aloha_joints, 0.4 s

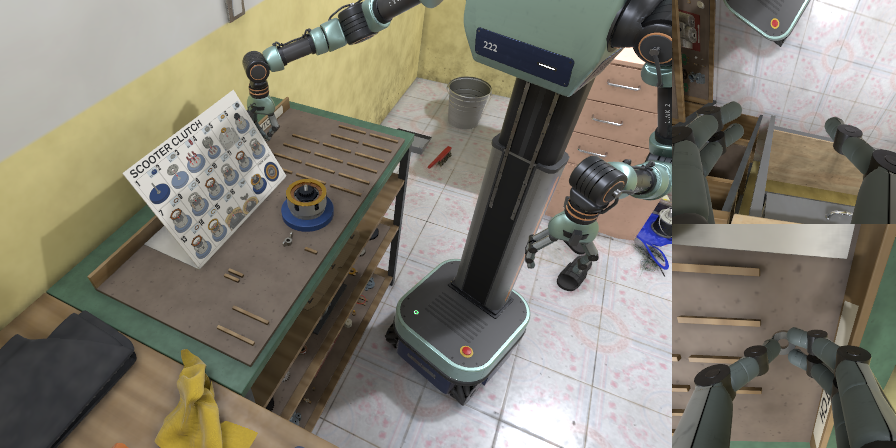R joints 4 54 59 56 -76 39, 377 -656 79, 1 -1 -100, 44 -90 1, 6, tips 0 -12 146, 12 11 147, -12 11 147. L joints -21 21 136 21 -112 -43, 288 276 159, 0 0 -100, -51 86 -1, 78, tips 0 48 145, 12 -47 147, -12 -47 147. Torso joints 891. Base. Camera 1072 423 940, -48 -51 -71, -72 69 -1
[-0.361, 0.362, 2.370, 0.371, -1.956, -0.757, 0.62, 0.000, 0.048, 0.145, 0.012, -0.047, 0.147, -0.012, -0.047, 0.147, 0.072, 0.950, 1.025, 0.981, -1.318, 0.672, 0.05, 0.000, -0.012, 0.146, 0.012, 0.011, 0.147, -0.012, 0.011, 0.147, 0.891, 0.000, 0.000, 0.000]

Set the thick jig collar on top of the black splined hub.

[-0.359, 0.362, 2.368, 0.371, -1.956, -0.758, 0.62, 0.000, 0.048, 0.145, 0.012, -0.048, 0.147, -0.012, -0.048, 0.147, -0.161, 1.109, 1.296, 1.160, -1.286, 0.866, 0.00, 0.000, 0.003, 0.138, 0.012, -0.002, 0.142, -0.012, -0.003, 0.141, 0.891, 0.000, 0.000, 0.000]
